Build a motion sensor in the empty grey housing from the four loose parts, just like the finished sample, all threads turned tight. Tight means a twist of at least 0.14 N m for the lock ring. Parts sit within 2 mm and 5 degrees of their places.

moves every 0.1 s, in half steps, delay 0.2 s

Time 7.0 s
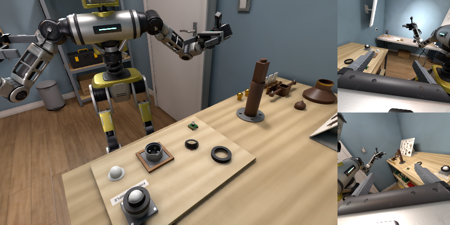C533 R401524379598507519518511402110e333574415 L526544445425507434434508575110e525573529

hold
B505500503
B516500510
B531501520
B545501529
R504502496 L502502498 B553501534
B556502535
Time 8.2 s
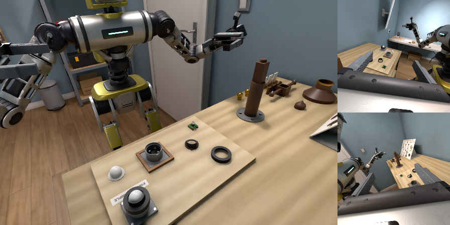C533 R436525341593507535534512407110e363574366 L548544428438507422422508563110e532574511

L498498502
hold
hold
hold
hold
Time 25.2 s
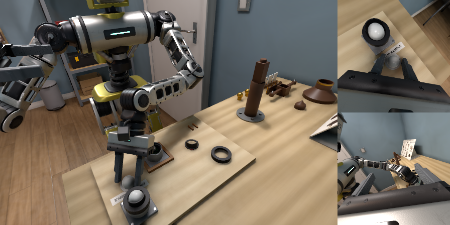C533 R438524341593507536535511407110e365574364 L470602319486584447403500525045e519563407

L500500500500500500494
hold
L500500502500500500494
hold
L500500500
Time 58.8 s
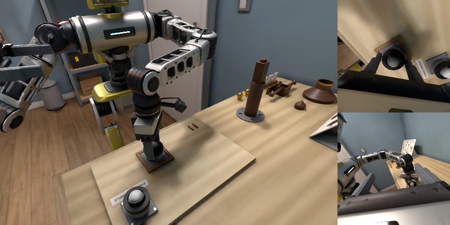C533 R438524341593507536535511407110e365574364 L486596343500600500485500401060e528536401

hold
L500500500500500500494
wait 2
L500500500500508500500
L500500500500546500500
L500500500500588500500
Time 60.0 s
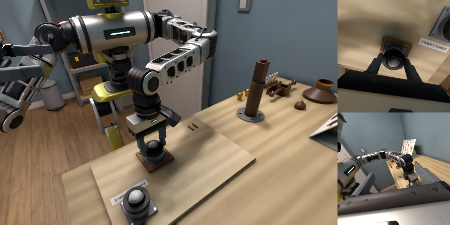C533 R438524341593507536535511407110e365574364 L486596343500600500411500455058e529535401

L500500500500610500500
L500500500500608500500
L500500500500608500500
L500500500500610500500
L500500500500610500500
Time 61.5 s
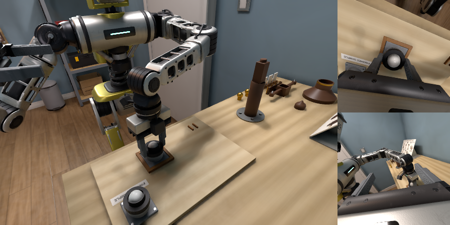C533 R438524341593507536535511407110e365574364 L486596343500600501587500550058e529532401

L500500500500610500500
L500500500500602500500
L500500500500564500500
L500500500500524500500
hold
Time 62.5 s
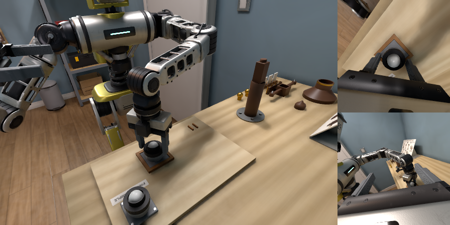C533 R438524341593507536535511407110e365574364 L486596343500600501592500462065e528532401

L500500500500492500500
L500500500500454500500
L500500500500414500500
L500500500500394500500
L500500500500392500500
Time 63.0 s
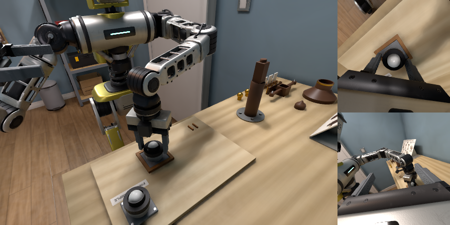C533 R438524341593507536535511407110e365574364 L486596343500600501600500494066e528532401

L500500500500392500500
L500500500500392500500
L500500500498392500500
L500502500498392500500
L500500500500392500500
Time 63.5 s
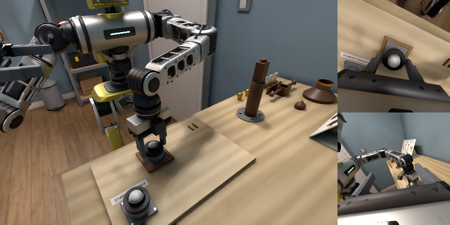C533 R438524341593507536535511407110e365574364 L486596343500600500557500582066e529533401

L500500498500390500500
L500500498500390500500
L500500500500392502500
L500500500500392500500
L500500500500392500500
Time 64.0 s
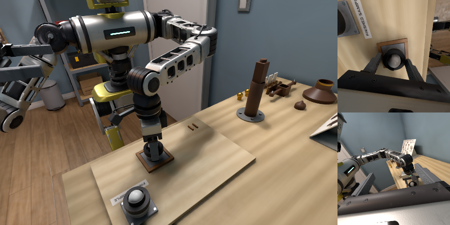C533 R438524341593507536535511407110e365574364 L486596343500600500460500592066e529533401

L498500500500392500500
L500500502500392500500
L500500500500392500500
L502500500500392500500
L500500500500392500500
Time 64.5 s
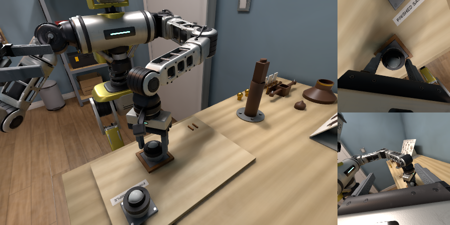C533 R438524341593507536535511407110e365574364 L486596343500600500401500514066e529534401

L500500500500392500500
L500500500500392500500
L500500500500392500500e498512500
L500500500500392500500
L500500500500398500500
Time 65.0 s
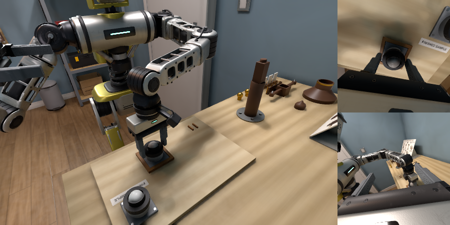C533 R438524341593507536535511407110e365574364 L486596343500600500436500423066e529536401

L500500500500430500500
L500500500502466500500
L500500500
hold
hold
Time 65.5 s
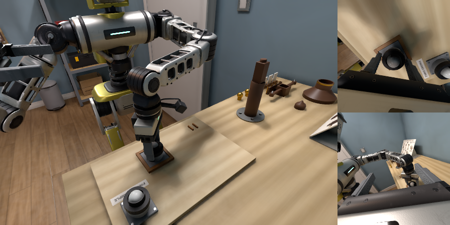C533 R438524341593507536535511407110e365574364 L486596343500600501485501401065e528537401

L500500500500500500460
L500500500500500500460
L500500500498500500460
L500500500498500500490
L500500500500524500490
L500502500500566500490
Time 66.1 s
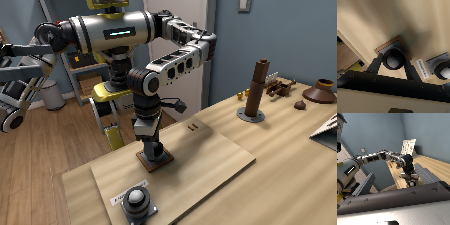C533 R438524341593507536535511407110e365574364 L486596343500600500485500401058e529537401

L500502500500596500500
L500500500500606500500
L500500500500606500500
L500500500498606500500
L500500500500606500500
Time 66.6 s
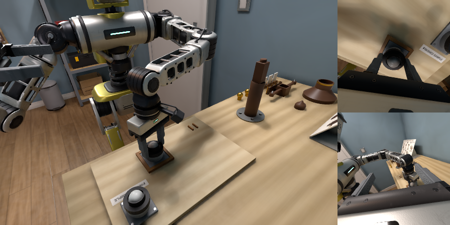C533 R438524341593507536535511407110e365574364 L486596343501600500423501436058e528535401

L500502500500606500500
L500500500500608500500
L500500500500608502500
L500500500500606500500
L500502500500606500500
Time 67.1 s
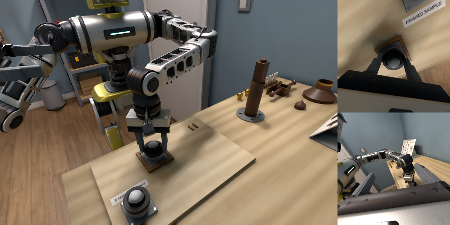C533 R438524341593507536535511407110e365574364 L486596343500600500405501530058e529534401

L500502500500606500500
L500500500500606500500
L500502500500606500500
L500502500500606500500
L500504500500606500500
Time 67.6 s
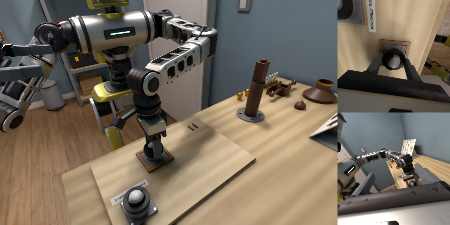C533 R438524341593507536535511407110e365574364 L486596343500600499474501596058e529533401

L500506500500606500500
L500506500502608500500
L500508500502608500500
L500508500500596500500
L500508500500580500500
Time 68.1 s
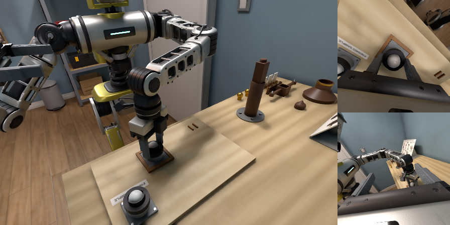C533 R438524341593507536535511407110e365574364 L486596343499600500567500574058e529533401

L500508500500570500500
L500508500500566500500
L500508500500564500500
L500508500500564500500
L500508500500552500500
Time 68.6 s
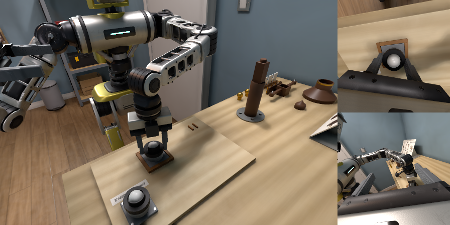C533 R438524341593507536535511407110e365574364 L486596343499600500599501511058e529533401

L500508500500528500500
hold
hold
L500504500500496498500
L500500500500486498500
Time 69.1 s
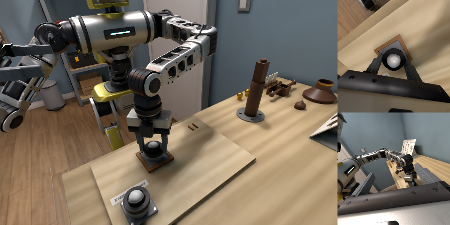C533 R438524341593507536535511407110e365574364 L486596343499600500599501485058e529533401

L500500500500486498500
hold
hold
hold
hold
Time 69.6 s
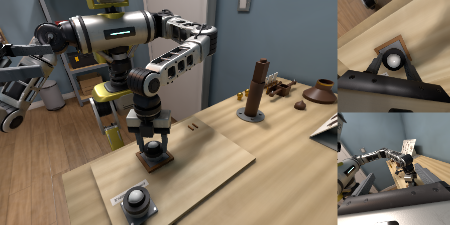C533 R438524341593507536535511407110e365574364 L486596343500600500599500490058e529532401

L500500500500496500514
hold
hold
hold
L500490500
L500474500
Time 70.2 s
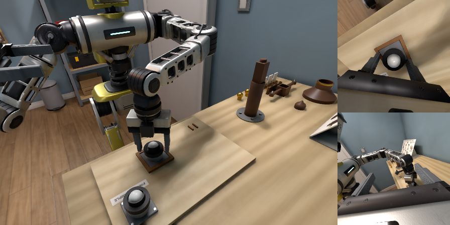C533 R438524341593507536535511407110e365574364 L486596343500600500600500491072e529532401

L500450506
L501422514
L502418530
L505436552
L505460554502500500500
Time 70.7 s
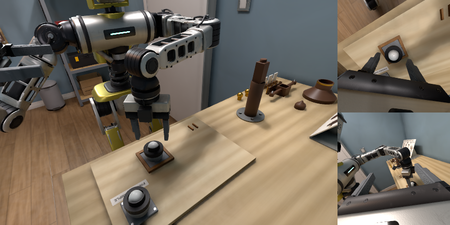C533 R438524341593507536535511407110e365574364 L486581347500600500600500491072e532524403

L502478540
L501490524
hold
hold
hold
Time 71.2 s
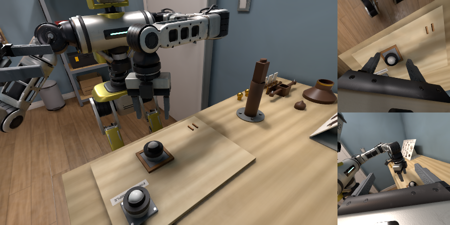C533 R438524341593507536535511407110e365574364 L487575356500600500600500491072e538521407

hold
hold
L498502500
hold
hold
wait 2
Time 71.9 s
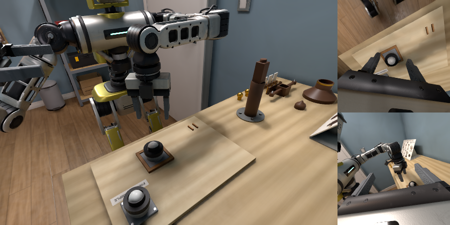C533 R438524341593507536535511407110e365574364 L487575356500600501600500491072e538521406

hold
hold
hold
hold
hold
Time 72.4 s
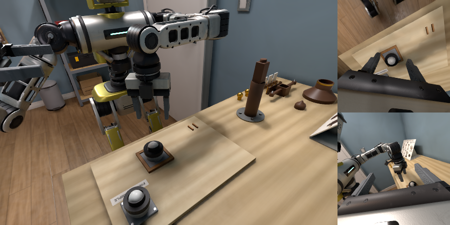C533 R438524341593507536535511407110e365574364 L487575356500600501600500491072e538521406

done
